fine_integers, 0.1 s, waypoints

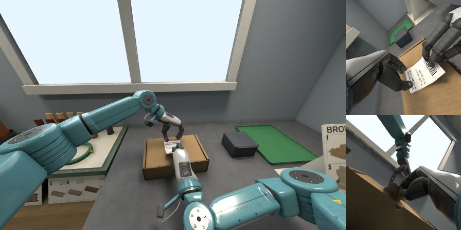R 547 -10 905, 85 14 -50, 50 5 87, 0, tips 15 43 123, 21 53 125, 4 54 125. L 633 1 910, -1 0 -100, -33 94 0, 36, tips 15 -22 125, 21 -72 125, 4 -73 126. Base. Head 0 29. Camera 217 -1 1257, 88 0 -48, 0 -100 0
54714,-1009,90529,15030,17138,10176,0,1509,4317,12285,2058,5330,12457,440,5442,12461,63251,135,91031,5318,-30915,-54,3595,1498,-2158,12454,2077,-7248,12503,439,-7258,12566,0,0,0,17,4991

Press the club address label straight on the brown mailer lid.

54756,-977,90591,15028,17148,10161,0,1696,5573,11750,2005,4497,12106,458,5095,12293,63312,-65,89057,5367,-30934,115,3621,1521,-2167,12485,2074,-7253,12500,442,-7257,12570,4,-68,-3,107,4997
